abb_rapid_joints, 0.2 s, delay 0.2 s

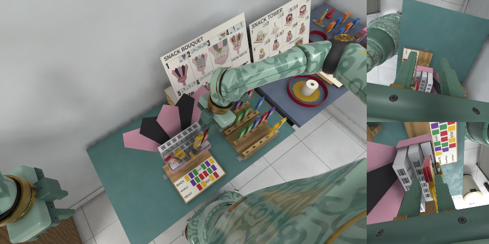R joints 67 37 -82 114 101 -94 13, 374 -85 310, 0 23 -97, -100 0 0, 22. L joints 111 70 -101 121 137 -113 -3, 365 320 473, 0 -1 -100, 100 -1 0, 34. Torso joints 496. Base. Camera 190 105 905, 38 -21 -90, -58 -82 -5
T_ROB_R: MoveAbsJ [67.3,36.9,-81.9,114.3,101.2,-94.1,13.5], vmax, fine, tool0;
T_ROB_R: g_MoveTo 21.7;
T_ROB_L: MoveAbsJ [111.5,69.8,-101.0,120.8,137.1,-113.5,-2.9], vmax, fine, tool0;
T_ROB_L: g_MoveTo 34.2;
Set_torso [495.9];
Set_base [0.0,0.0,0.0];

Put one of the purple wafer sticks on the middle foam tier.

T_ROB_R: MoveAbsJ [69.3,46.4,-79.3,111.9,107.9,-95.9,3.0], vmax, fine, tool0;
T_ROB_R: g_MoveTo 33.7;
T_ROB_L: MoveAbsJ [111.4,69.9,-101.0,120.7,137.1,-113.5,-3.0], vmax, fine, tool0;
Set_base [0.0,0.1,0.0];
